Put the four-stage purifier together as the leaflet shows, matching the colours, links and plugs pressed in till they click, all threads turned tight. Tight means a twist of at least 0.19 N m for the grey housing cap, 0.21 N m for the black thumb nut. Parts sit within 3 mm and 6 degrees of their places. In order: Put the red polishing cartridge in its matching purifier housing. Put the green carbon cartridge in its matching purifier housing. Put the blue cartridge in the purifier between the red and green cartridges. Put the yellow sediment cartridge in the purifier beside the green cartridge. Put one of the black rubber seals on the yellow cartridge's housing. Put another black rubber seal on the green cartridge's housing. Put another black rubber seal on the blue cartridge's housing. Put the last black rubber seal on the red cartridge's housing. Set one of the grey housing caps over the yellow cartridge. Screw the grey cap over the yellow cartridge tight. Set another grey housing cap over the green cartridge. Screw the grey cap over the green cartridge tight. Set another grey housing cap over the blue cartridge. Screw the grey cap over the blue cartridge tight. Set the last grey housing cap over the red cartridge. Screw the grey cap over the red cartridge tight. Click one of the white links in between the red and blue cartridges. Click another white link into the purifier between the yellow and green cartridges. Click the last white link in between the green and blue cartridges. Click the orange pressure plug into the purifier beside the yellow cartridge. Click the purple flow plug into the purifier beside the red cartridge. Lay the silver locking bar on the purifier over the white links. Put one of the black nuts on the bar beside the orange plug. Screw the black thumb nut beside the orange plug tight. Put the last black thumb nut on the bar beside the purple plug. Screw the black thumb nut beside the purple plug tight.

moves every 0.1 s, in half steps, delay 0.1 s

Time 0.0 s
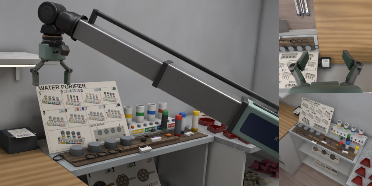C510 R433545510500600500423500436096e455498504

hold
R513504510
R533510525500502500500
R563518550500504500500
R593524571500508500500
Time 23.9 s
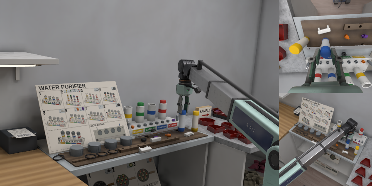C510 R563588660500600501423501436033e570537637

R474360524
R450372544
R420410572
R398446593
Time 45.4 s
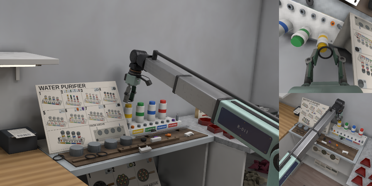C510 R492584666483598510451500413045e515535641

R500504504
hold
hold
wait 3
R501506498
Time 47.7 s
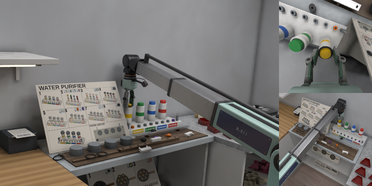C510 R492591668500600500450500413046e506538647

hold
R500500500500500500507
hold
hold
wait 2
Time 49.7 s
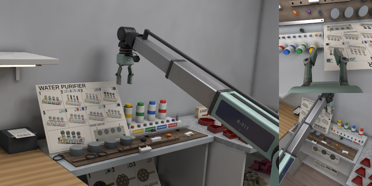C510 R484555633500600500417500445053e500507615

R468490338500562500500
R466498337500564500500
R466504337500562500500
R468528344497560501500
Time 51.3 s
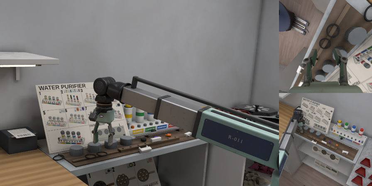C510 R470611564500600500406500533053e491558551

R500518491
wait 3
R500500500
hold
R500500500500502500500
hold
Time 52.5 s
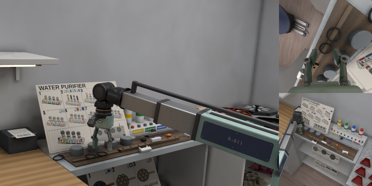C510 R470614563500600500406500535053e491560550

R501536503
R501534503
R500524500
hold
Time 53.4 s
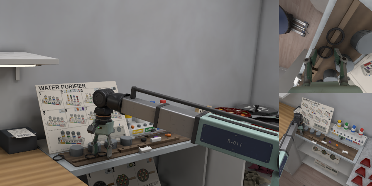C510 R470620563500600500406500535046e491566551

hold
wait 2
R501480503
R503458508500498500500
R512428533502494501500
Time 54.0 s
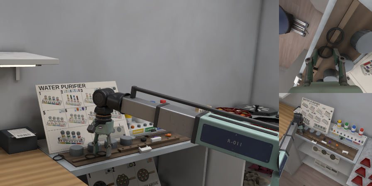C510 R470617564500600500406500534046e492563551

R519408561504490502500
R528394586504486502500
R533386599504484502500
R535384605505482502500
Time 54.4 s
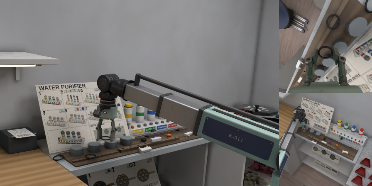C510 R474601576499600502404499528046e495549561

R537388610506480501500
R540406622506478501500
R544426635506478501500
R546454644508476501500
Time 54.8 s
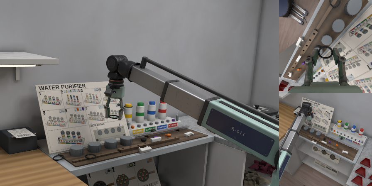C510 R481584595498600505401497516046e500534577

R548476650509476500500
R549492652509474500500
R550498655509474500500
R552500656509474500500
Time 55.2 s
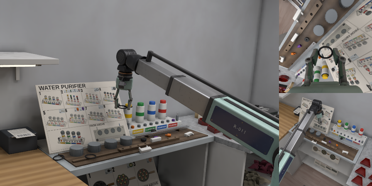C510 R489581620496600509400496501046e507531598

R549500657511474500500
R550502655511474500500
R550506655512474499500
R552510656510474498500
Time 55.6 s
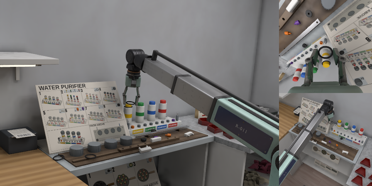C510 R497582646495599513401497486046e514532619

R550514655510474498500
R549516648510476498500
R544518635510478498500
R536514607507482499500
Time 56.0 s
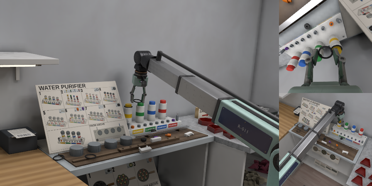C510 R505584671494598518404499472046e521534640

R525510577504488500500
R514504543504492500500
hold
hold
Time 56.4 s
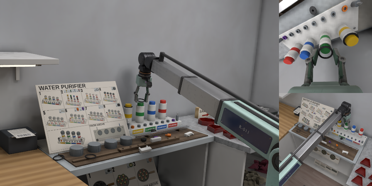C510 R508585681493598519406500466046e524535649

R500500500500500500500
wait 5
R498508499
R496514498
R496516498
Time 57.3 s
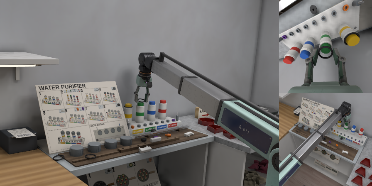C510 R508586681493598519406500466046e524536649

R498514499
R499510502
hold
R498502504496500498500
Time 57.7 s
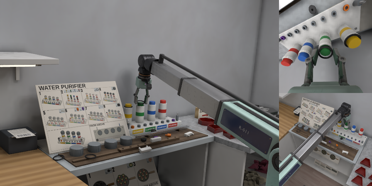C510 R508588681493598519406500466046e524538649

R500500504493500497500
R498502504483500495500
R499504502475500491500
R499508502472500490500
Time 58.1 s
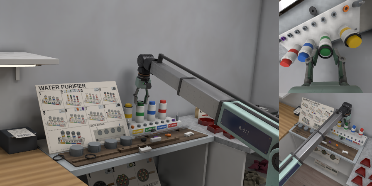C510 R508589681495599512406500466046e522537653

R499508502474500491500
R500510500
R500510500491500496500
hold
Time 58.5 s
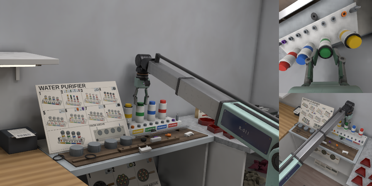C510 R508590682500600500406500466046e520538660

hold
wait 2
R500500500500500500506
hold
hold
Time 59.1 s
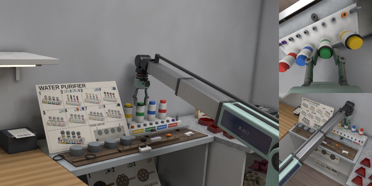C510 R508591682500600500406500466047e519539660

hold
hold
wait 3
R499480497
R496460489500498500500
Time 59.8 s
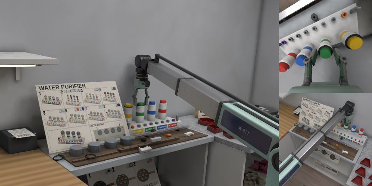C510 R508590682500600500406500466052e519538660

R486454463500488500500
R474460430500478500500
R459472393500466500500
R451476367500458500500
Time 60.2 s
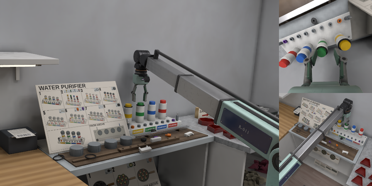C510 R504583672500600500410500457052e516532651

R444480353500454500500
R444484349500452500500
R443490346500452500500
R443494346500452500500
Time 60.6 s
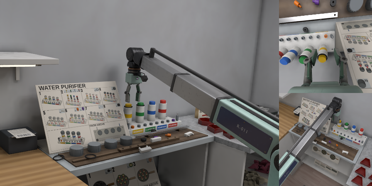C510 R495580648500600500425500434052e509530628

R443496346500452500500
R443498346498452499500
R443500346497452501500
R443500346497452501500
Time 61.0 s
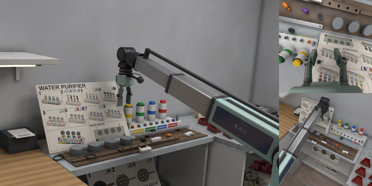C510 R485580622500600500446500416052e501530604

R442500348499452502500
R442504348500452500500
R441516350500452500500
R444534353498454499500
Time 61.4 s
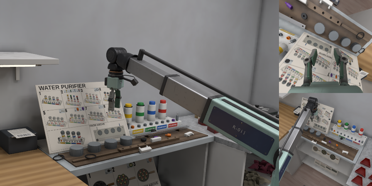C510 R475581597500600501471500404052e494531581

R449560362498456499500
R453584373498460499500
R456602380499462502500
R457608388499464502500
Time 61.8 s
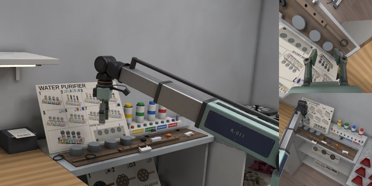C510 R467593575500600500495500400052e487542561

R461608395499466502500
R464602403500470500500
R472580424500476500500
R480556446500484500500
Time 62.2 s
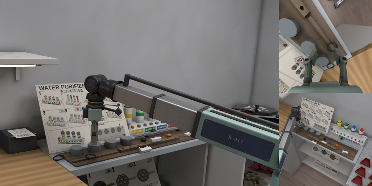C510 R461610558500600500513500401052e483557547

R489530471
R495514487
hold
hold
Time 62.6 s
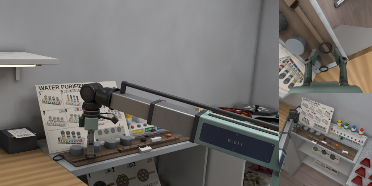C510 R459614555500600500517500401052e482560543

hold
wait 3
R501514498500498500500
R501528498
R501536498
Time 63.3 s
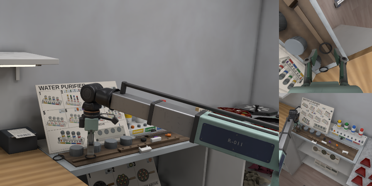C510 R460615554500600500517500401052e482561543

R500534500
R500522500
R500512500
hold
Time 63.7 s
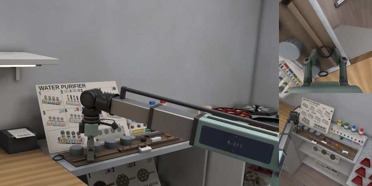C510 R460620554500600500517500402052e482565543

hold
R500500500500500500493
hold
hold
hold
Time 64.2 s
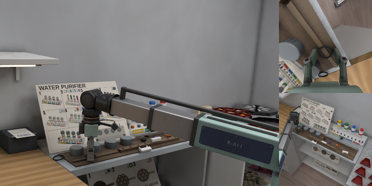C510 R460620554500600500517500402045e482565543

hold
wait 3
R500472500
R500440500
R500394500
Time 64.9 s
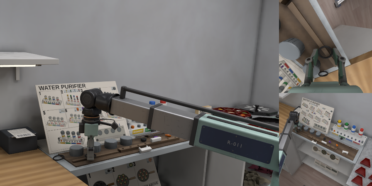C510 R459616554500600500517500402045e482562543

R501362503
R505344513500502500500
R514346528499504502500
R531376564499510502500
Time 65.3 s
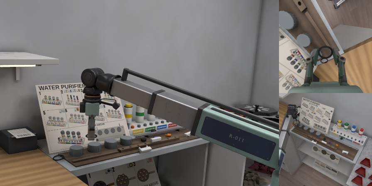C510 R460593556500600500517500401045e482542545

R546414599501514503500
R561454631502518505500
R568480645502520505500
R571492651504522506500
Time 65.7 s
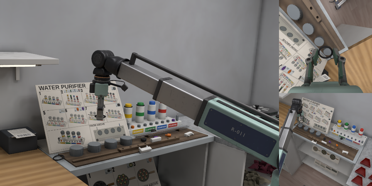C510 R469582575497600501507501400045e490532561

R573498654504522506500
R572500656504522506500
R572500656502522505500
R572500656502522505500
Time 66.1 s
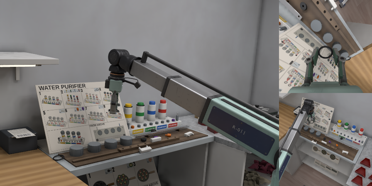C510 R481581600494600503495502400045e502532583

R570500655502522505500
R571502653504522506500
R572502654504522506500
R572502654503522508500
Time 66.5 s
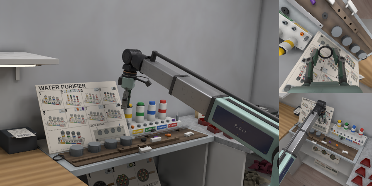C510 R492581626491599505482503402045e513532605

R572500656501522507500
R572500656501522507500
R572500654501522507500
R572500654501522507500
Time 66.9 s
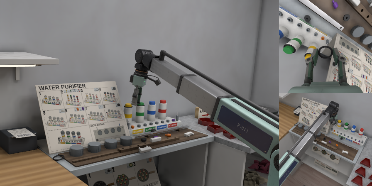C510 R504581652487599506470502405045e525532628

R572500654501522507500
R572500656501522507500
R571500651501522507500
R565502642501520507500
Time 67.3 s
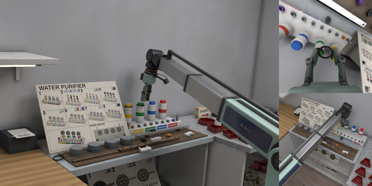C510 R516581677484598508458501409045e536531651

R557506623500518504500
R540518587500512504500
R525528552501508503500
R510524522
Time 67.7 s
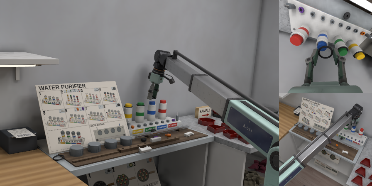C510 R524584694482598510451499413045e544534666

R505514509
hold
hold
hold
